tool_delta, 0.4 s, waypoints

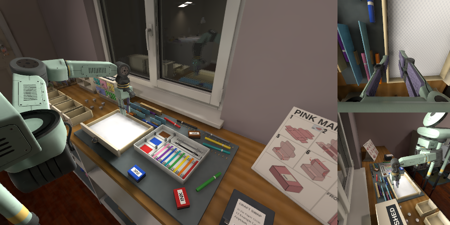R -256 484 779, -5 100 -5, -61 -7 -79, 26. Base. Camera 563, 0 54 84, 100 0 0

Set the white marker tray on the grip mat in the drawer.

R545508470502499529496 B500500500
